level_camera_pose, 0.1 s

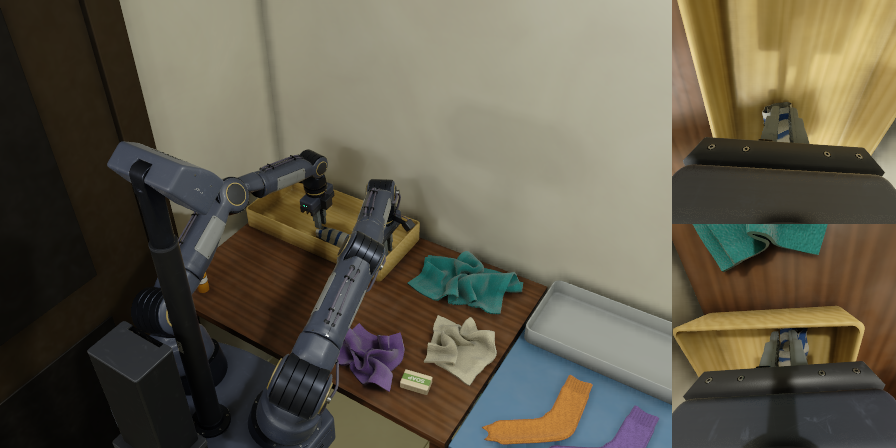R 79 1325 1527, 6 99 9, -57 11 -81, 13. L -115 1325 1665, 4 100 5, 57 -6 82, 13. Base. Camera 1376, -3 63 78, 100 5 0
R520831632506599509443511419013 L471831666504600505557494582013 B500500500

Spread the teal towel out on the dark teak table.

R520826631508599511443513419013 L471827666505600507557491582013
